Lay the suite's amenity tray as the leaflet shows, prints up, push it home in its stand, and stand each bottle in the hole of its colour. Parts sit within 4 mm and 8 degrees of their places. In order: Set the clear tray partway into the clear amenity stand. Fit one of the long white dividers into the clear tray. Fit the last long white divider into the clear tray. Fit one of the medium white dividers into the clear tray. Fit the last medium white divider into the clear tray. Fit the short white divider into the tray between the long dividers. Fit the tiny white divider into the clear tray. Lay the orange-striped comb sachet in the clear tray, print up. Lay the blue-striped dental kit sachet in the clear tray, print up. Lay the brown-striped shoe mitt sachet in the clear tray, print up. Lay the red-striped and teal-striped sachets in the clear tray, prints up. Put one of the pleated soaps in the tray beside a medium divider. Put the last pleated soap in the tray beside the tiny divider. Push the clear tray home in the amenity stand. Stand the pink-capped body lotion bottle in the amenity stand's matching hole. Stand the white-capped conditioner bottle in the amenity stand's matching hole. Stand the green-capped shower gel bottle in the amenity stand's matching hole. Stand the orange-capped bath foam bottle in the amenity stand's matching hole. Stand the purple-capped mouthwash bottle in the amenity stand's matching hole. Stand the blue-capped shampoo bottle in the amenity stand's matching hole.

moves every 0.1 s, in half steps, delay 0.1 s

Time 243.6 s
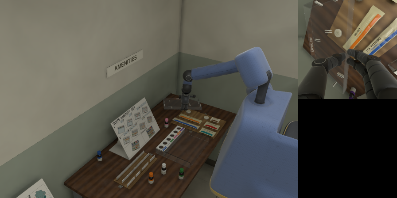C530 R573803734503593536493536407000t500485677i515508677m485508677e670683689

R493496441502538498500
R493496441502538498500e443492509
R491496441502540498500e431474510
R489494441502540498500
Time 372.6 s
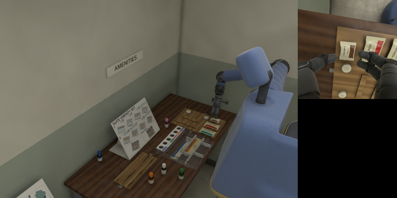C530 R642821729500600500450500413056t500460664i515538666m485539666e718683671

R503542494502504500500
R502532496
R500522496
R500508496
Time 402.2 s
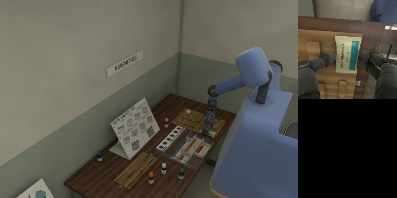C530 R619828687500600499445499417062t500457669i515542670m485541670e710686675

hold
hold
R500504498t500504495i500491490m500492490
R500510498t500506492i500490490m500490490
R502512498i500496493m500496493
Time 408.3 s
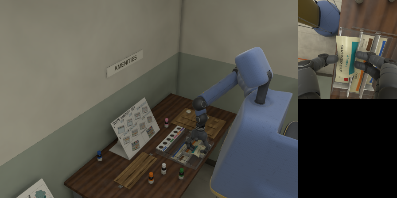C530 R583813610496600493413500549043t500465659i515530660m485530660e660703688

R495528486500506500500e492512497
R501518494
hold
hold
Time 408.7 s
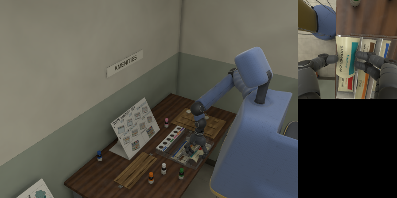C530 R581819606496600493416500555043t500465659i515530660m485530660e655707688

hold
hold
hold
hold
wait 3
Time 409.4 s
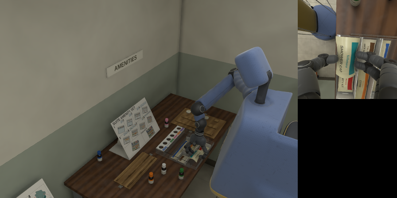C530 R581819606495600493416500555043t500465659i515530660m485530660e655707688

hold
R496504498502500500500
R492512499504500498500
R494516499
R498516498
R502516496
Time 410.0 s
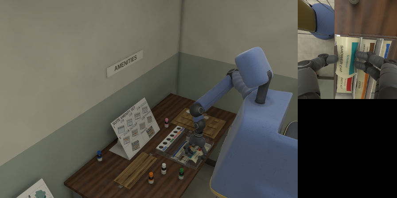C530 R580822607496600494416500555043t500465659i515530660m485530660e652709687

R502514496
R500508498
hold
hold
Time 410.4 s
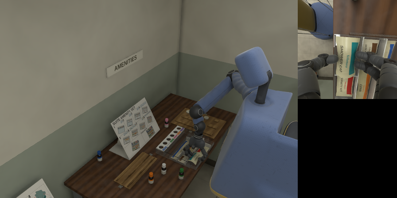C530 R580825607496600494416500555043t500465659i515530660m485530660e653711687

hold
hold
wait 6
R500486496t500499502i500501502m500501502
R500474496t500497509i500506508m500506508
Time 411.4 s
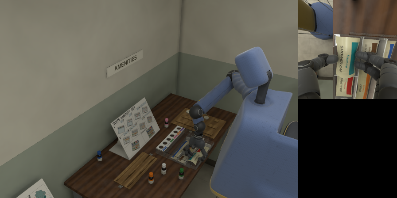C530 R580824607496600494416500555044t500464659i515531660m485530660e653710687

R500472496t500491514i500511513m500508511
R500474498t500490512i500512513m500509511
R498470498504500496500t500493507e485482507
R498462496508500495500t500497503i500504503m500506505e457472508
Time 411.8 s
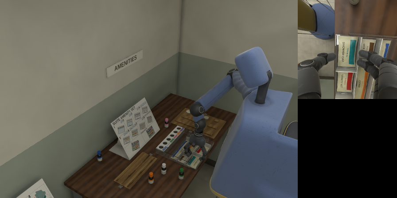C530 R580818607497600495416500555067t500454674i515544675m485541673e651707688

R497464494508500495500t500496502i500501501e449466508
R501470494506500495500t500500499e461470505
R502482498e480478500
Re500490500
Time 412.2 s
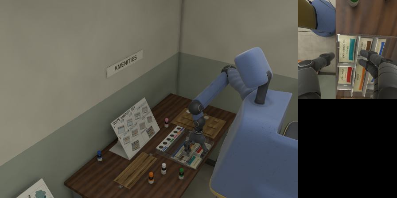C530 R580812607499600500417499555070t500453675i515545676m485545676e642701689

R502498496
hold
hold
Rt500493502i500506502m500507502
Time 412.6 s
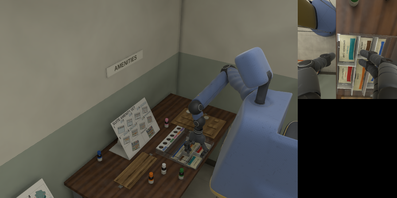C530 R580812607500600500417500555070t500453675i515545676m485545676e641701689

Rt500480506i500521505m500521505
Rt500465504i500530504m500530504
Rt500464499i500536499m500536499
Rt500479497
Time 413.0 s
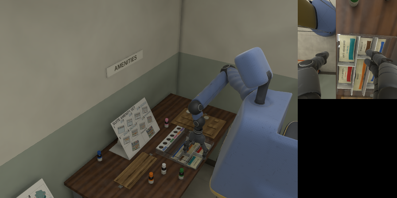C530 R580812607500600500416500555136t500419680i515577681m485577681e641701689

Rt500490497i500514497
Rt500494498
Rt500496499
R502496500t500504500i500496500m500496500
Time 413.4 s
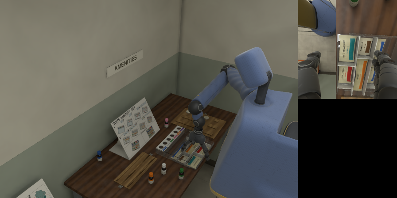C530 R580812607500600500417500555152t500408677i515590678m485590678e641701689

R507496517502490500500t500513500i500488500m500488500e528480502
R513498535502480500500t500512500i500489500e548460506
R519498554500472500500t500510499i500490499m500490499
R524498566500466500500t500507499i500490499m500490499
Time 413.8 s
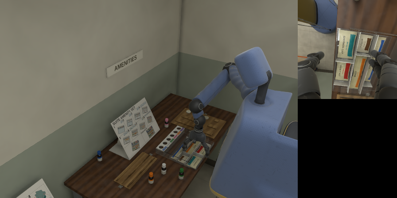C530 R582812614500600500410500544133t500421677i515577678m485576678e649696690

R526496572500462500500t500506500i500489500m500489500
R526498570500462500500t500506500i500488500m500488500
R524498570502462500500t500507500i500488500m500488500
R524498570502462500500t500508500i500488500m500488500e581478487
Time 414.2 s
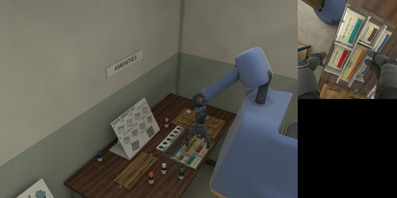C530 R588813630500600500401500517110t500430677i515562678m485562678e669692688

R524496570502462500500t500508500i500488500m500488500
R524496570502462500500t500508500i500488500m500488500
R526498570500462500500t500509500i500488500m500488500
R526498572500462500500t500510500i500495500m500495500
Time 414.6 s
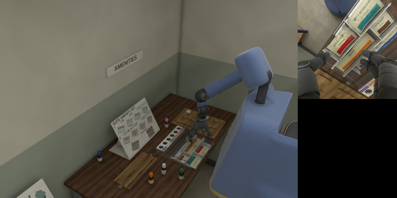C530 R593812645500600500401500488085t500440677i515548678m485547678e684689685

R526498572502462500500t500510500i500495500m500495500
R526498570502462500500t500510500
R526496570502462500500t500501500i500498500m500498500
R524496570502462500500t500508499i500491499m500492499
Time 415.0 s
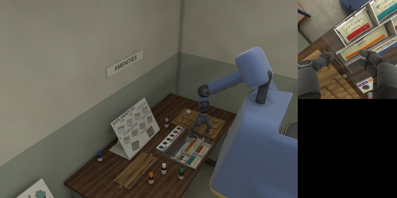C530 R598813659500600499407500464070t500451677i515544678m485543678e693687683

R524498570502464500500t500505500i500499500m500499500
R526498570502462500500t500505500m500501500
R526496572502462500500
R526496570502462500500
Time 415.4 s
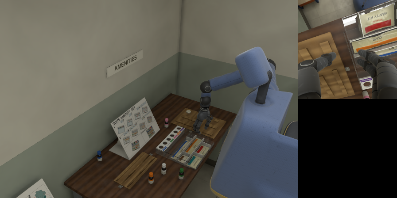C530 R604813677500600499423500437064t500456676i515542678m485542678e702685679

R526496572502462500500
R526496570502462500500
R526496570502462500500
R526498572502462498500
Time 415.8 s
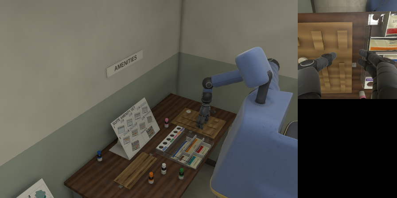C530 R609813693500600500444500417064t500456676i515542678m485542678e707684677

R526498572502462498500
R524496570502462500500
R526496570502462500500
R526496570502462500500
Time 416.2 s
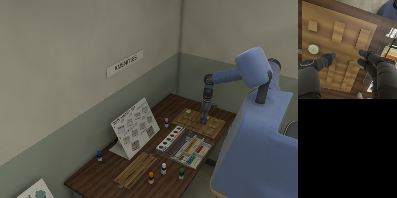C530 R615813709500600499469500405064t500456676i515542678m485542678e708684677

R526496570502462500500
R524496570502464500500
R524496570502462498500
R524496568502462498500
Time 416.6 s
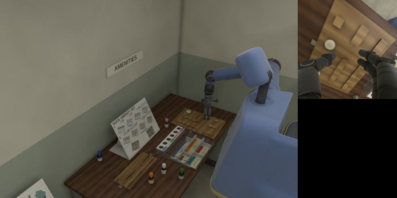C530 R620813725500600499497499400064t500456676i515542678m485542678e707684677

R525496564502466500500e485498509
R521498556502472500500e483496509
R515506537502480500500
R508516519502488500500
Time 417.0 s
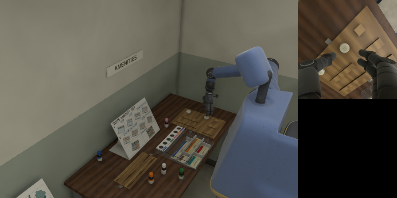C530 R624814737500600499518499402064t500456676i515542678m485542678e704684678

R504514504
hold
R500496496
hold
